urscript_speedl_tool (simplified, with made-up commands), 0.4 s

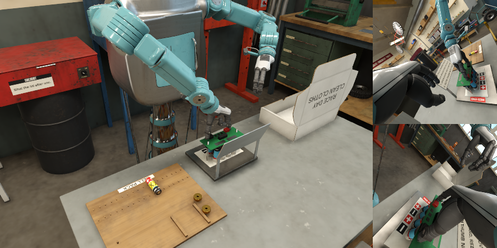R 122 589 834, 2 100 -4, 83 0 56, 62, tips 15 -6 124, 15 98 126, 7 45 63. L 269 473 939, -10 92 -37, 23 39 89, 30, tips 15 -24 124, 24 -69 125, 6 -69 125. Base. Camera 1557, 0 55 83, 100 0 0

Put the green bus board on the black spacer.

right: speedl(in_tool([-0.001, 0.000, -0.011, 0.00, 0.00, 0.00]), a=5)
right: rq_move(82)
right: set_thumb([-0.001, -0.063, -0.005])
right: set_index([-0.002, 0.063, -0.005])
right: set_middle([0.000, 0.000, 0.000])
left: speedl(in_tool([0.000, 0.000, 0.000, 0.00, 0.00, 0.00]), a=5)
left: rq_move(175)
left: set_thumb([0.000, 0.000, 0.000])
left: set_index([0.000, 0.000, 0.000])
left: set_middle([0.000, 0.000, 0.000])
set_base([0.000, 0.000, 0.000])
